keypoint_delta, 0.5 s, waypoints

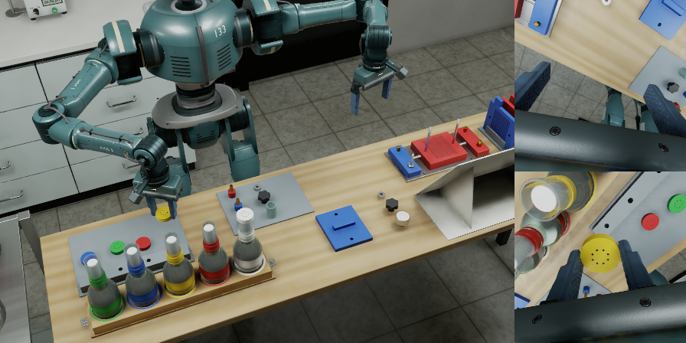R -278 1125 1038, 0 100 1, -97 0 25, 43. L 286 1049 1375, 0 100 -1, -81 -1 -59, 110. Base. Camera 2169, -2 69 72, 100 3 0

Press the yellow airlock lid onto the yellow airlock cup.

R523483428492499501509500497 L500500500 B500500500
